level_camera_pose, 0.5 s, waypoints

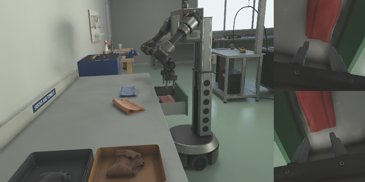R 260 534 2152, -3 100 -9, -100 -3 -3, 48. L 266 533 1951, -4 100 8, 100 4 3, 48. Base. Camera 1321, -1 27 96, 100 5 0
R565633788497600491400497497048 L567633738496600508600504503048 B500500500

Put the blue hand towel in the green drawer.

R543603787496600493400496497048 L545603737494600507600505503048
